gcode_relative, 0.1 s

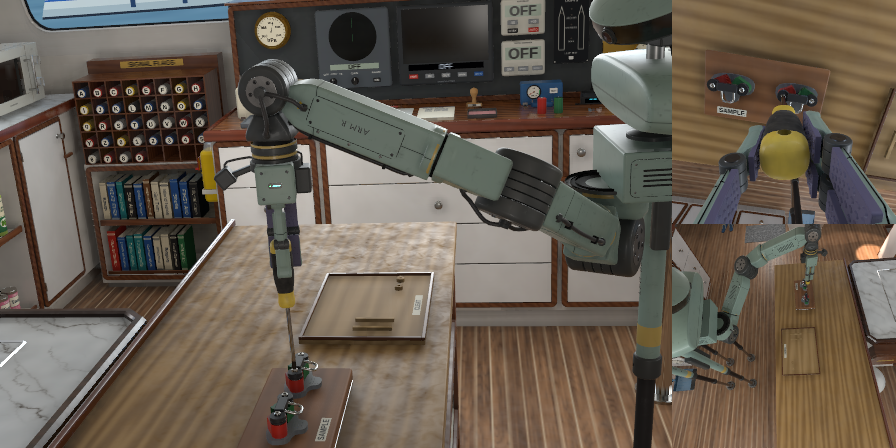R 734 237 243, 0 1 -100, 5 -100 -1, 31. Base. Camera 584 1419 685, 6 -95 -31, -100 -4 -7

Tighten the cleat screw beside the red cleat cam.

G91 G1 X0.5 Y0.4 Z0.0 A0.0 B0.0 C-12.6 S0.0
